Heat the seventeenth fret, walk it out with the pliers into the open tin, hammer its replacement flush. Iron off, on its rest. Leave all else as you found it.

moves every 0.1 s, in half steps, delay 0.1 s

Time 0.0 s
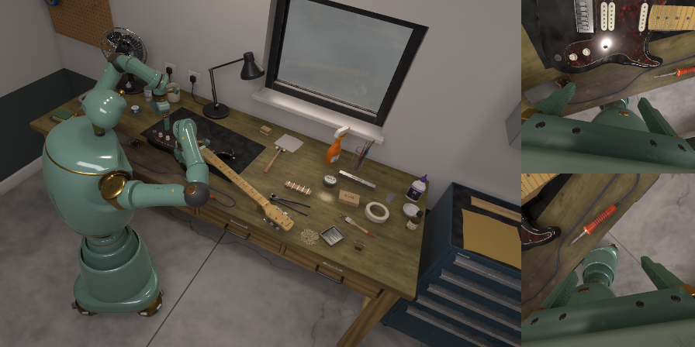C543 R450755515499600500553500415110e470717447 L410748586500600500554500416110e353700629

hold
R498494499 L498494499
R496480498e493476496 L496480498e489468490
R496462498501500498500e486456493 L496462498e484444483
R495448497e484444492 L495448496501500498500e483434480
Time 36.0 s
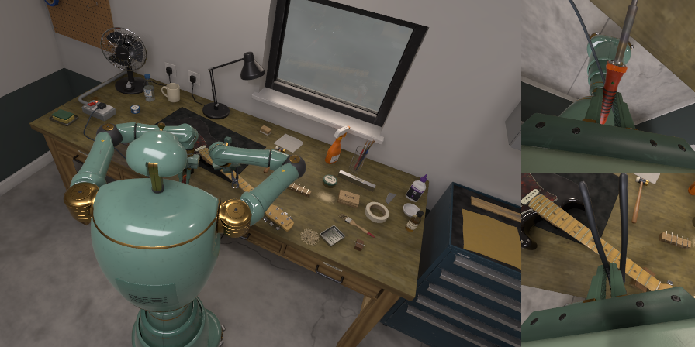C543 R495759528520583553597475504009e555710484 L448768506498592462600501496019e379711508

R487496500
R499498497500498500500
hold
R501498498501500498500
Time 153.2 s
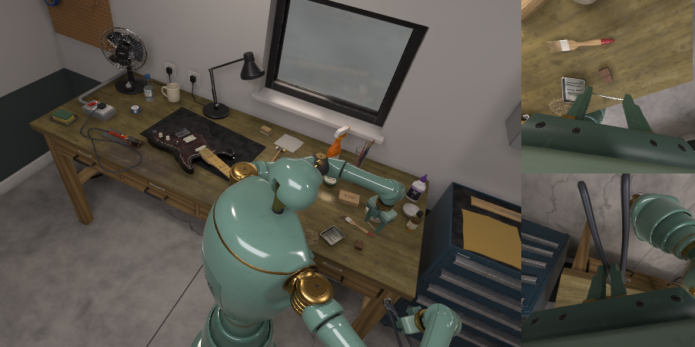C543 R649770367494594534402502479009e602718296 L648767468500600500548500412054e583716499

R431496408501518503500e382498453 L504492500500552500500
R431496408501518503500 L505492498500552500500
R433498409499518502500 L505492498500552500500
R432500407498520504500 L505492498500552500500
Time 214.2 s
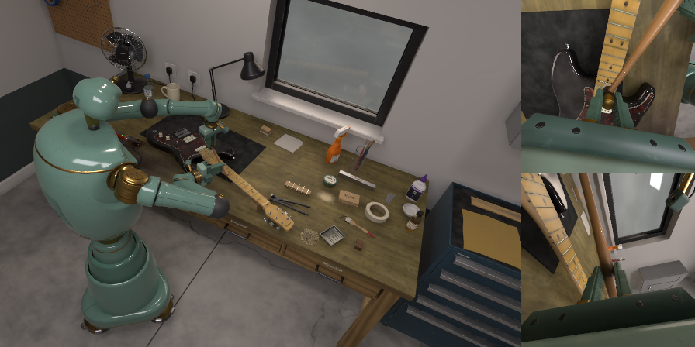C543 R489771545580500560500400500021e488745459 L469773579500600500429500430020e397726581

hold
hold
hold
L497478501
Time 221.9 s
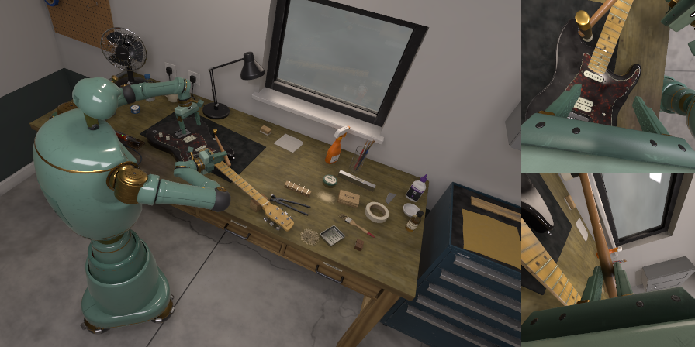C543 R490766553581506559507400500021e488742465 L444757589522597485442500418090e366729609

R499382520536500513500e510472494
R494392504528490507500e517456475
R491496469503480488500e514474458
R497538465494484486500
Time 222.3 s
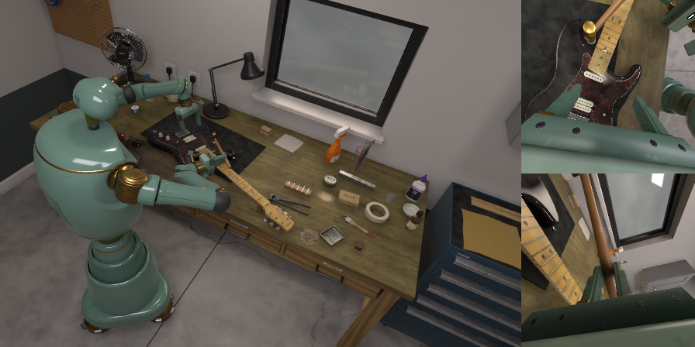C543 R490765551578503562506400498020e489741462 L444757589521597485442500418090e366729609

R503518486
R501502498
hold
R497494501
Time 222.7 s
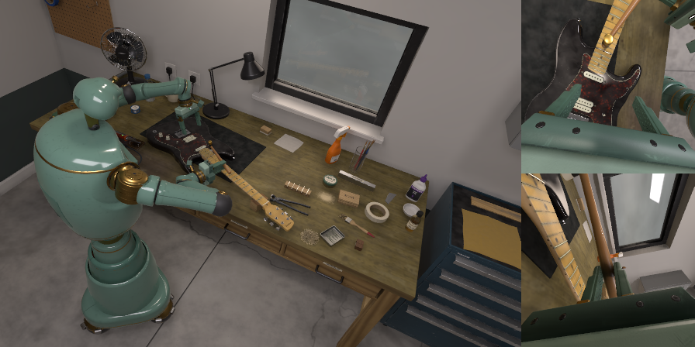C543 R490770547574500567499400502020e490739458 L444757589521597485442500418090e366729609

R496468509511500505500
R491440518522500511500
R489428523525500512500e501490512
R491454518517500506500e499496515
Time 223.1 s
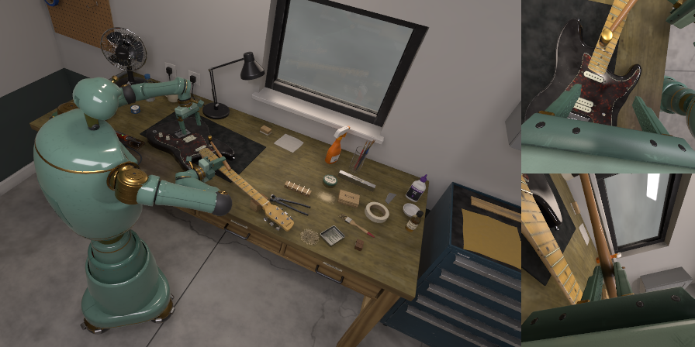C543 R489763549574498567503400494020e490739458 L444757589521597485442500418090e366729609

R504596491476500486500e491524513
R514706467441500471500e483548516
R503550488486500493500e497510501
R487354522542500523500e513464491
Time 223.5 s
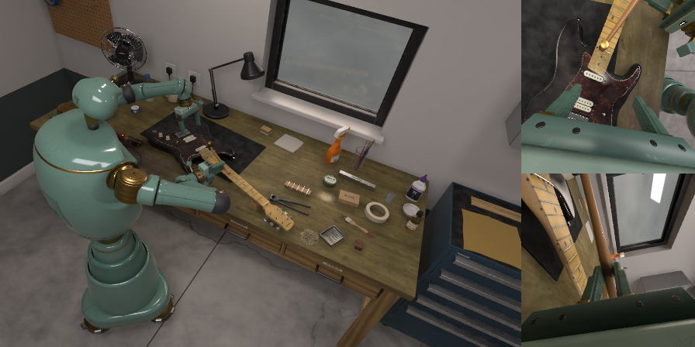C543 R489779548574502567495401508021e488743462 L444757589521597485442500418090e366729609

R495456506508500506500e504486495
R509644473458498477500e487536509
R504542491490498493500e497512501
R488330525551500527500e513462491
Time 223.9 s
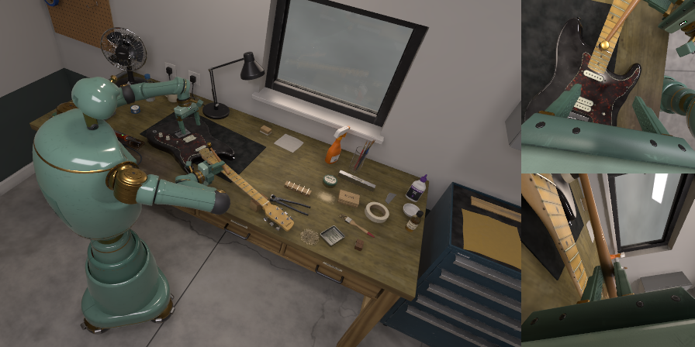C543 R489779548574502567494401509022e488743462 L444757589521597485442500418090e366729609

R480320522550496525500e515454487
R486446497519492503500
R508628475467494477500e494524495
R525722463437500465500e483550512
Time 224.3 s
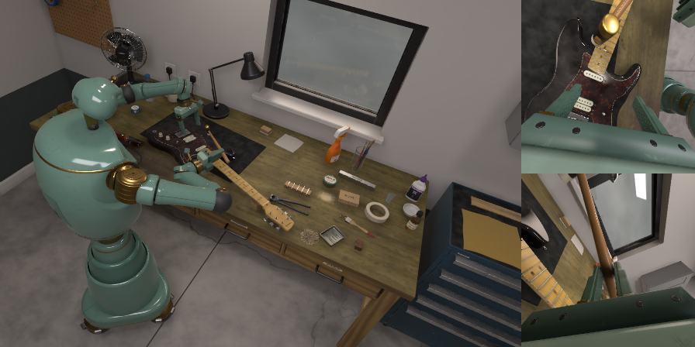C543 R486756551572493569506401485021e490737459 L444757589521597485442500418090e366729609

R505552489486500493500e497512501
R481350520542498527500e512464486
R491458505505500507500e504484495
R512650475457500474500e485538517
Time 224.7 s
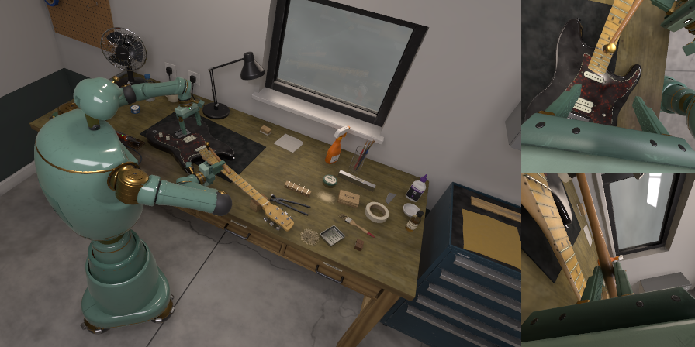C543 R488766550571497570501400494021e490739459 L445757589521597485442500418090e366729609

R508568488484500488500e495518506
R490382515534500521500e512470486
R491390509523502520500
R504488491494504504500
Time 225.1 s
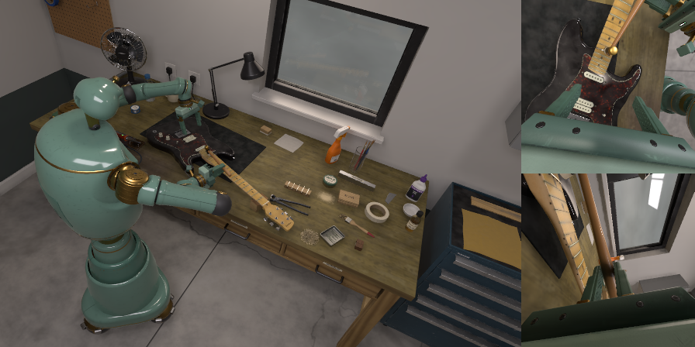C543 R488770549571497570498400497021e489740459 L445757589521597485442500418090e366729609

R511532487
hold
R500500500500500500500
hold
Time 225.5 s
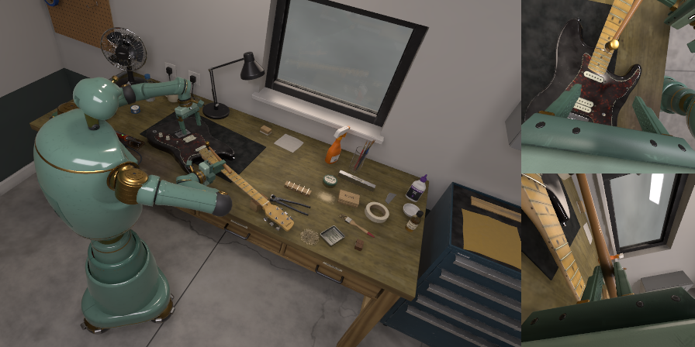C543 R489770547573500569500400500020e490739458 L445757589521597485442500418090e366729609

R498498499
hold
hold
hold
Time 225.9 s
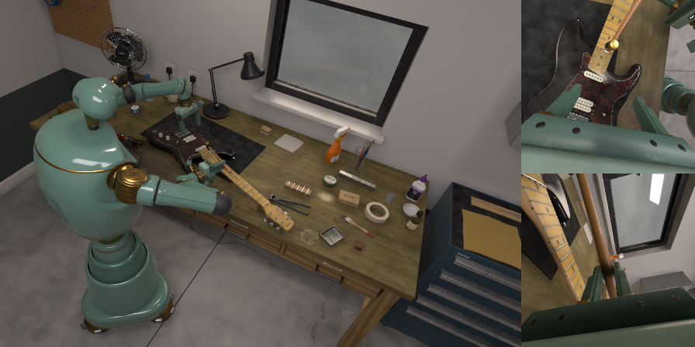C543 R489770548573500569499400501020e490739458 L444757589521597485442500418090e366729609

R501498498
R501500498
hold
hold
hold
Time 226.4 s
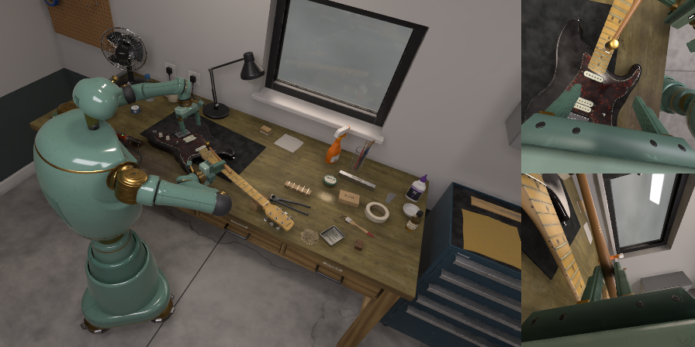C543 R489770547573500569499400501020e490739458 L444757589521597485442500418090e366729609

R505478504502494501500 L505500494476492499500
R510456507502486501500 L512502490453482497500
R513448511502484501500e515436478 L516500490442476496500
R513450511504484502500e511440478 L516498490439476497497
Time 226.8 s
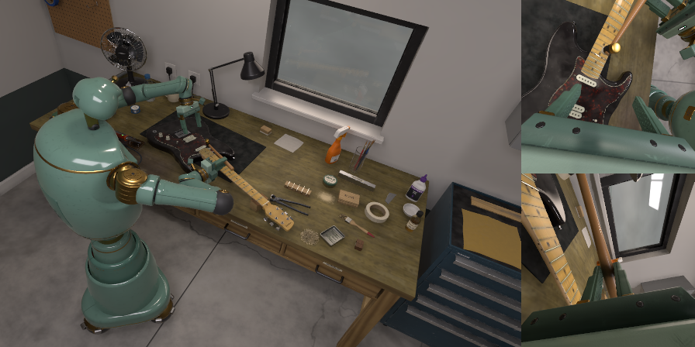C543 R491764548568500573499400501020e491734455 L446758588524591466450482416090e365731609

R513450511503484504500 L516498490439476497500
R512452508501486503500 L516498490442476496500
R509468504502492501500 L518496491442476496500
L517494493442476496500
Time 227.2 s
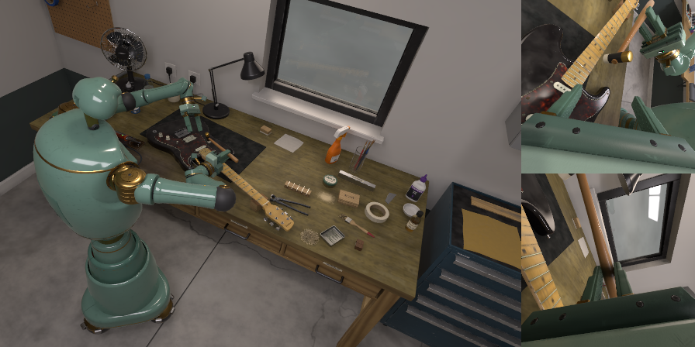C543 R494754551560500580500400500020e492723450 L450757586535568436464446424087e363739608

L518494495442476496500
L517494497442476496500
L517492497442474496500
L518492500442474496500
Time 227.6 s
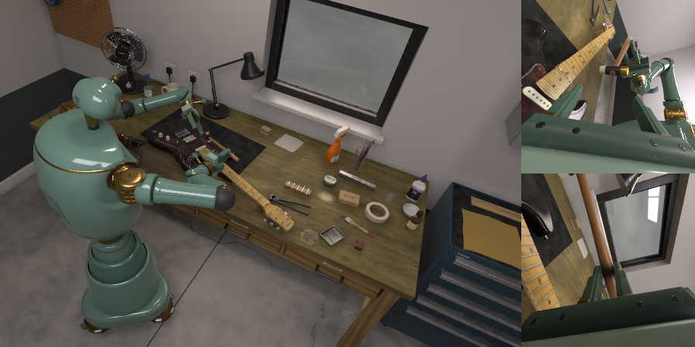C543 R494754551559500581500400499020e492722449 L454756585549535420474418448087e360749605

R498498499 L517492502442476496500e491568464
L516494503444478497500e494570457
L510496503463486498500e497544470
L503498499
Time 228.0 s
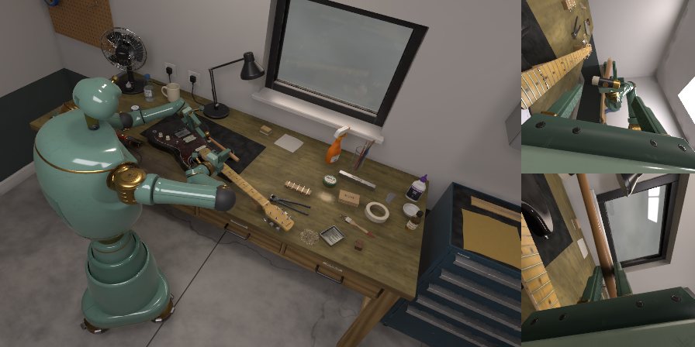C543 R494754551559500581500400499020e493722449 L458755586563502422479404481087e358762599

hold
hold
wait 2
L513504482499492497497
L526510466497484496500
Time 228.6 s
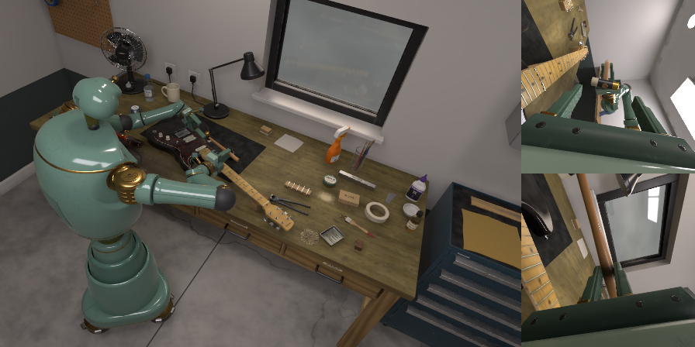C543 R494754551559500581500400499020e492722449 L458755586564500423479404483087e358764597

L529508463496486498500
L529502468498492499500
L528500469
L528500469
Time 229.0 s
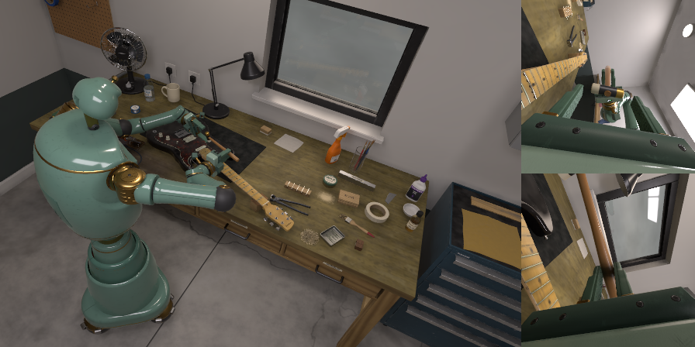C543 R494754551559500581500400499020e492722449 L464757579570498429479404483084e358769593

L518498482
hold
L498498499
L498500499500500500460
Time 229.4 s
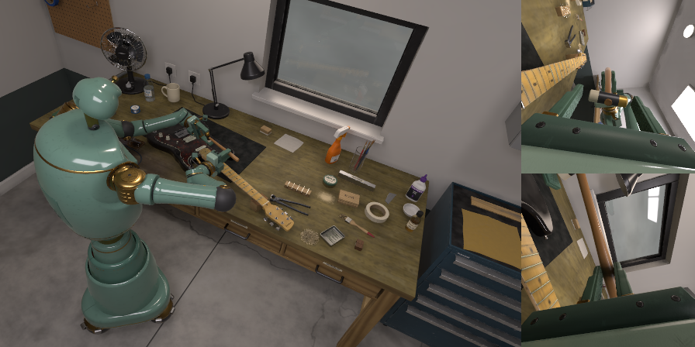C543 R494754551559500581500400499020e492722449 L468757575570498429479404482084e361769591

L498500499500500500460
L498498499500500500460
L498498499500500500490
L498498499501500498490
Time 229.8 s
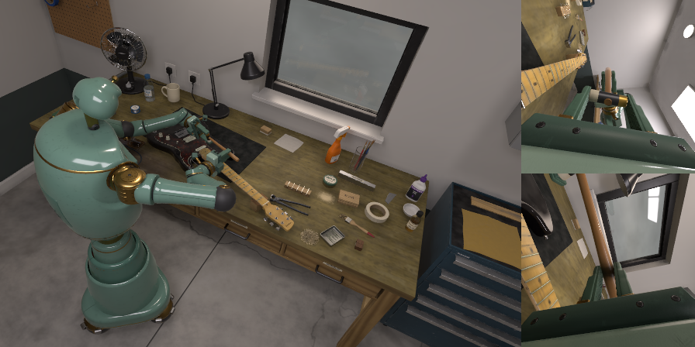C543 R494754551559500581500400499020e492722449 L468757575570498429479404482059e361769591

L498498499499500497490
hold
hold
L500498500
hold
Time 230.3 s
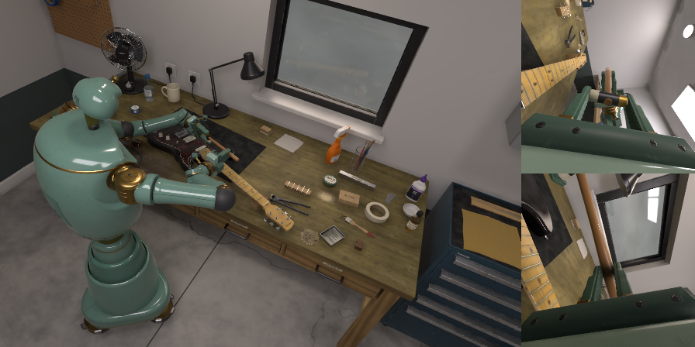C543 R494754551559500581500400499020e492722449 L468757575570497429479404482059e361770591

L498498499500500500500
L498498499
hold
R498498499500500500537
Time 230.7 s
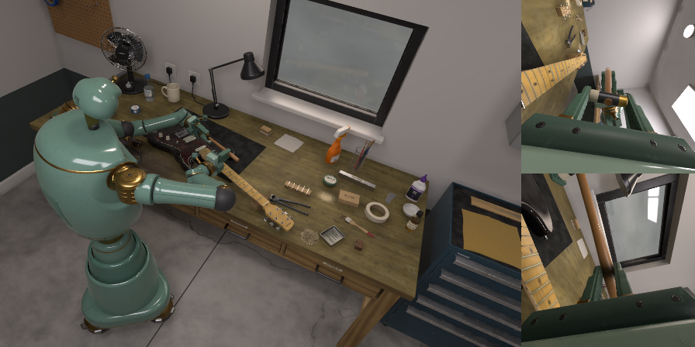C543 R494754551559500581500400499020e492722449 L468757575570498429479404482059e361769591

hold
hold
hold
hold
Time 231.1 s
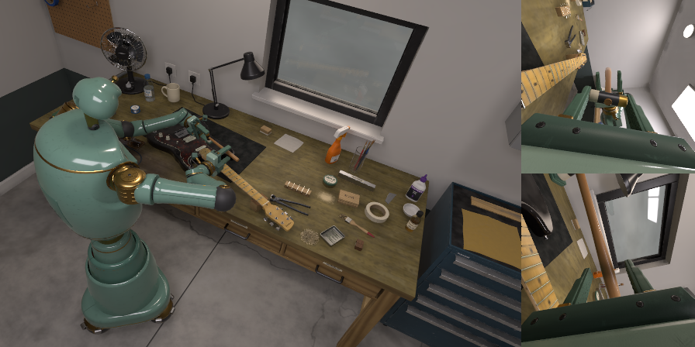C543 R494754551559500581500400499057e492722449 L468757575570498429479404482059e361770591

hold
R500500500
R505504507500494500500
R510506516500488500500 L498498499504500495500
R514508520498486499500 L498498499528500471500
R514508518498488499500 L500500500553498446500
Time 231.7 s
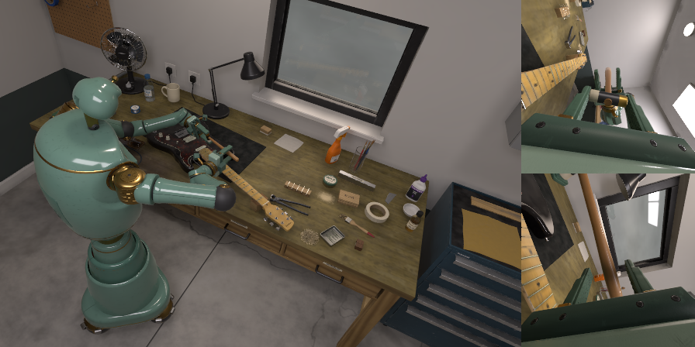C543 R495755553555500584500400499057e492721449 L467757575570498429475406479059e361770591

R506504510500492500500 L500500500567498437500
L498498499570498434500
L498498499571498432500
L500498500570498430500
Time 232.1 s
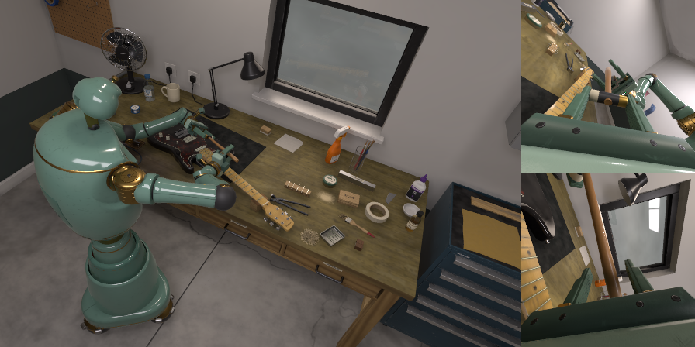C543 R497756555551500586500400500057e493720449 L467757575570499428439447441059e364772587

L500498500570498430500
L501498498570498430500
L499500497568498433500
L498500499567498435500
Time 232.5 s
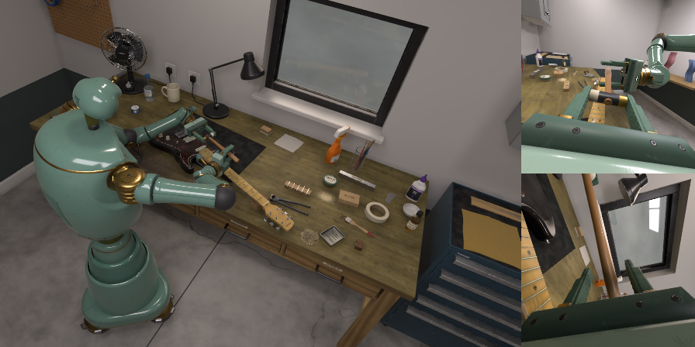C543 R497756555551500586500400500057e493720449 L468757575570500429430517431059e367774582

L498498499566500434500
L500496500567500432500
L500498500567498432500
L500498500569498431500
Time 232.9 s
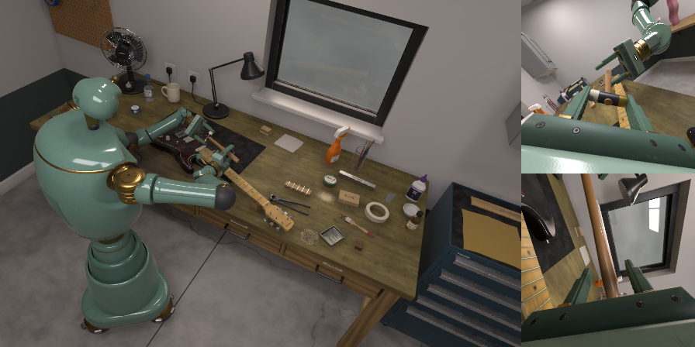C543 R497756555551500586500400500057e493720449 L468757575570500429454577455059e369775578

L498500499568500433500
L499498497562500437500
L498498499540500459500
L500498500514500485500
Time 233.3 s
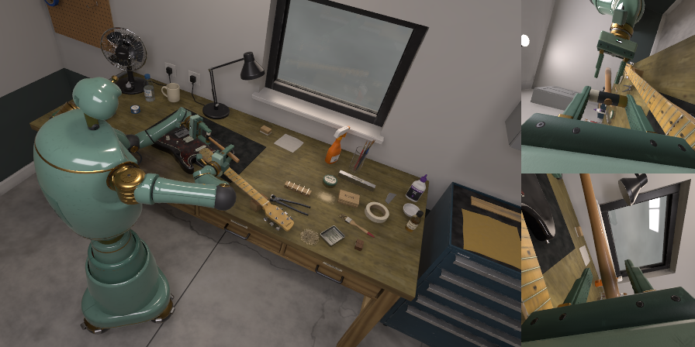C543 R497756555551500586500400500057e493720449 L468757575570500429497600498059e372776574

L500498500
hold
hold
hold
R498500499500500500460
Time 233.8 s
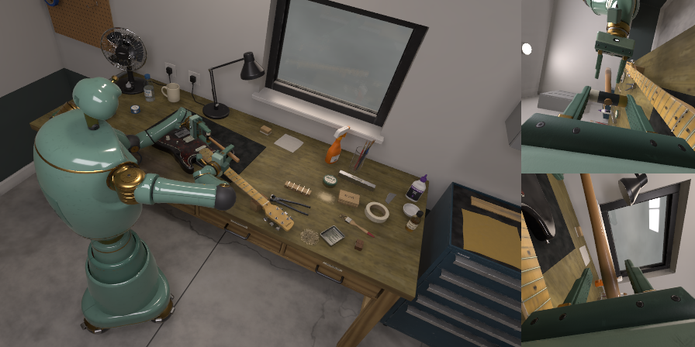C543 R497756555551500586500400500057e493720449 L468757575570500429500600500059e372776573

R498500499500500500460
R498498499500500500460
hold
hold
hold
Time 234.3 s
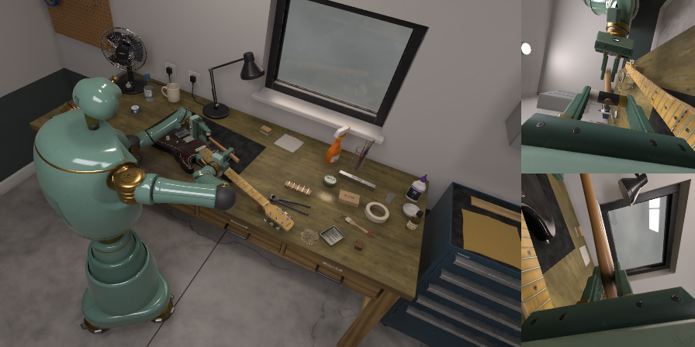C543 R497756555551500586500400500021e493720449 L468757575570501429500600500059e372776573

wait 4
L498498499498500499527
hold
hold
R500498500
hold
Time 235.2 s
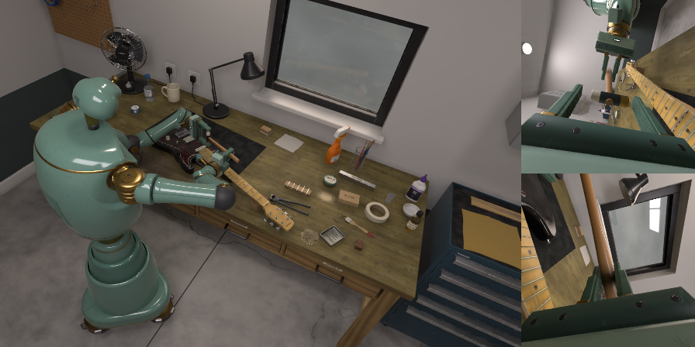C543 R497756555551500586500400500021e493720449 L468757575570500429500600500086e372776573

hold
L485498513
L458498540
R498498499500500500500 L445500553498490513500
L452500548492472539500
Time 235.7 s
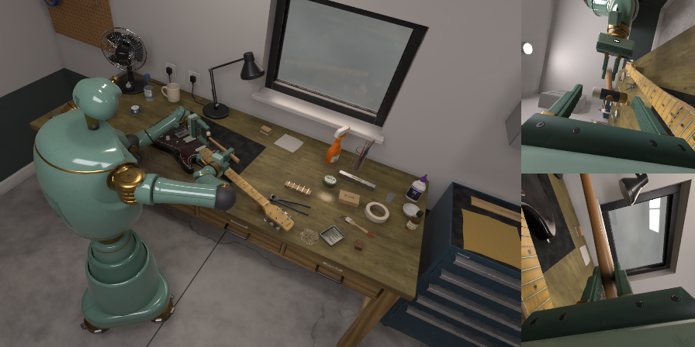C543 R497756555551500586500400500021e493720449 L464757578570500429500600500086e370776576

L468500529489466550500
L482498514490470544500
L491500509491474536500
R500498500 L492502507491474536500e484496519
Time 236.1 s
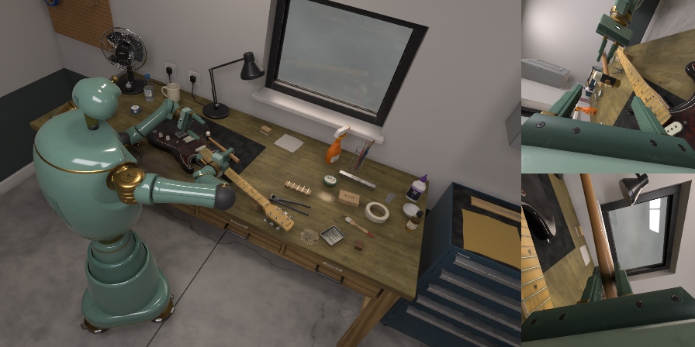C543 R497756555551500586500400500021e493720449 L456757586581519444471595491086e358779581

R494506495502508501500 L490502506491472540500e488488525
R484524483502524501500 L488500505490470544500e490478533
R474538476500534500500 L487500505488468547500e496468540
R472542475500538500500 L487502505487466549500
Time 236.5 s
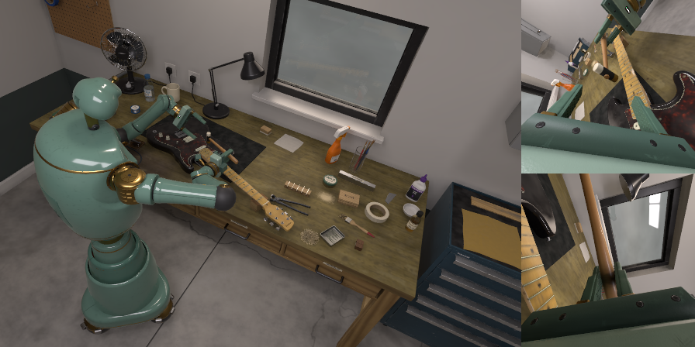C543 R496758554557500582500400500021e492723451 L455757587582540460448582477086e355777586

R473542473502538501500 L485502504488466552503
R472542471503538499500 L485500504488464552500
R476532477501530498500 L483498503488464552500
L481500502487464554500
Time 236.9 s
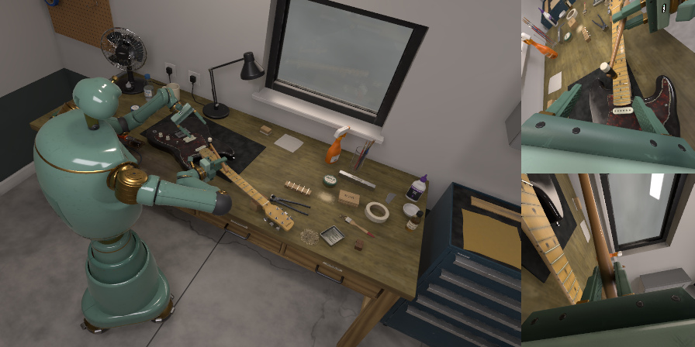C543 R490768548577500563500400500021e489742459 L452758589570567475431556454089e357766597

L479498501487464554500
L480498499487464554500
R499500497502500501500 L479496501487464554500e537414520
L478494500488464552500
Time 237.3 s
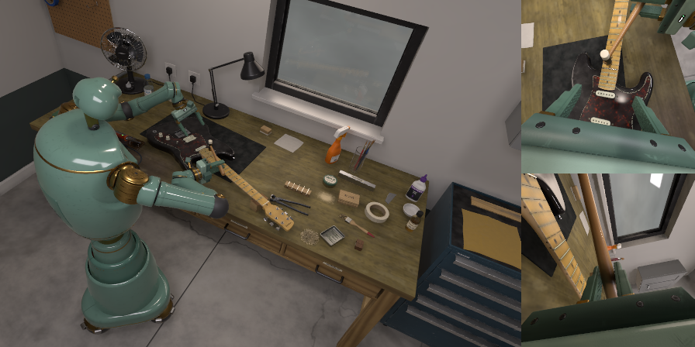C543 R488770547581500558500400501021e487747461 L448758589545588484431523432089e362748605

L483494498491472540500
L492496498497486521500
L496498498
hold
